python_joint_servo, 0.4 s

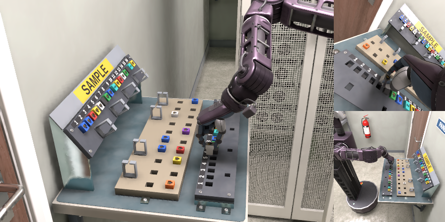R joints 103 23 -118 118 51 -70 106, 478 -6 73, 1 0 -100, 100 3 1, 7, tips 13 26 105, 13 54 105, 6 37 53, -9 35 48, -18 35 43. Torso joints 658. Base. Camera 380 789 597, 22 -85 -47, -97 -23 -5
arm.servo_j([1.802, 0.396, -2.052, 2.056, 0.886, -1.226, 1.858])
arm.gripper.move(0.007)
arm.move_thumb(0.013, 0.026, 0.105)
arm.move_index(0.013, 0.054, 0.105)
arm.move_middle(0.006, 0.037, 0.053)
arm.move_ring(-0.009, 0.035, 0.048)
arm.move_little(-0.018, 0.035, 0.043)
torso.move(0.658)
base.move(0.000, 0.000, 0.000)

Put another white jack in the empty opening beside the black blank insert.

arm.servo_j([1.774, 0.417, -2.070, 2.092, 0.839, -1.239, 1.886])
arm.gripper.move(0.000)
arm.move_thumb(0.014, 0.036, 0.102)
arm.move_index(0.015, 0.044, 0.102)
arm.move_ring(-0.009, 0.036, 0.047)
arm.move_little(-0.018, 0.035, 0.042)
